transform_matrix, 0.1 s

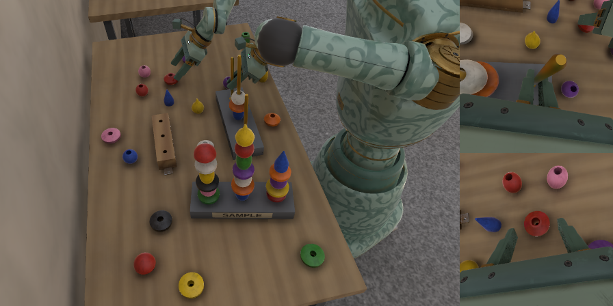R 654 -208 54, 63 10 -77, 16 -99 0, 68. L 478 -76 97, 64 -1 -77, -2 -100 0, 9. Base. Camera 529 777 826, -3 -62 -78, -100 6 0
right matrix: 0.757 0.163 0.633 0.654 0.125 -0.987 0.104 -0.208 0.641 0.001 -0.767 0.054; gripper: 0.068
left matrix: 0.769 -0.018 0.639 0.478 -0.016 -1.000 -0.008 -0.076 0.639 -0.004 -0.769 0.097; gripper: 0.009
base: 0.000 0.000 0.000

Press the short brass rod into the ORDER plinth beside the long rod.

right matrix: 0.757 0.163 0.633 0.654 0.125 -0.987 0.104 -0.208 0.641 0.001 -0.767 0.055
left matrix: 0.769 -0.019 0.639 0.478 -0.017 -1.000 -0.009 -0.076 0.639 -0.004 -0.769 0.097; gripper: 0.000
